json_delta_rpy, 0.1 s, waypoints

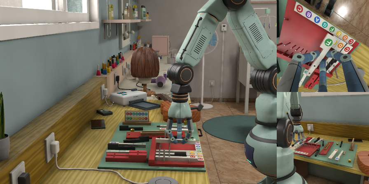R 328 165 76, 0 0 -100, 1 100 0, 18, tips 0 -18 147, 14 9 146, -15 8 146. Base. Camera 371 1483 521, 8 -98 -20, -100 -8 -1

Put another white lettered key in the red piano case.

{"arm": {"position": {"x": -1.9, "y": 0.2, "z": -8.6}, "rotation": {"roll": -0.6, "pitch": 0.8, "yaw": 1.4}, "grip": 0.03, "thumb": {"thumb_x": 0.0, "thumb_y": 4.9, "thumb_z": -1.4}, "index": {"index_x": -2.2, "index_y": -3.5, "index_z": -1.4}, "middle": {"middle_x": 2.0, "middle_y": -3.3, "middle_z": -1.4}}, "base": {"forward": 0.2, "left": -0.3, "turn_left": 0.0}}
